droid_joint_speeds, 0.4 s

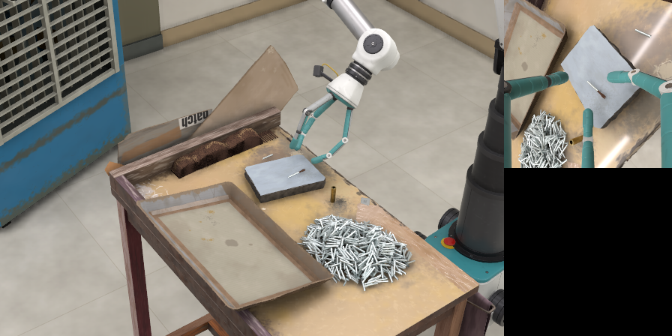R joints 79 55 -119 132 9 -74 -74, 566 -191 81, 71 -6 -71, -70 5 -71, 59, tips 0 -36 200, 31 18 200, -31 18 200. Torso joints 378. Camera 1634 911 1225, -50 -61 -62, -77 64 1

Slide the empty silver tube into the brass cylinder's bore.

[0.13, 0.02, 0.06, 0.03, 0.34, 0.02, -0.15, 0.66, 0.000, 0.000, 0.000, 0.000, 0.000, 0.000, 0.000, 0.000, 0.000, 0.000]
